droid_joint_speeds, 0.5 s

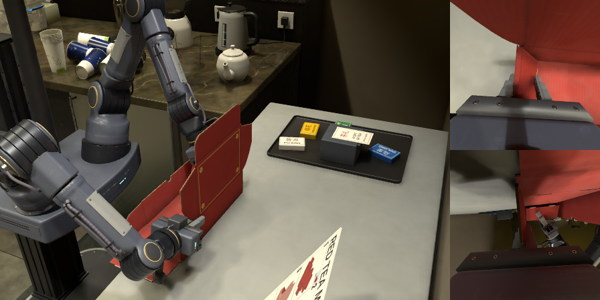R joints 18 52 2 81 54 74 47, 546 -117 69, 5 96 -26, -100 6 1, 3. L joints -26 32 -10 116 -70 20 73, 501 104 46, 50 -4 -87, -8 -100 0, 40. Torso joints 448. Base. Camera 998 -882 796, -38 77 -51, 91 42 -3

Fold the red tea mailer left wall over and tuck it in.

[0.00, 0.00, 0.00, 0.00, 0.00, 0.00, 0.00, 1.00, 0.07, -0.02, -0.02, 0.01, -0.01, -0.04, -0.05, 0.91, 0.000, 0.000, 0.000, 0.000]
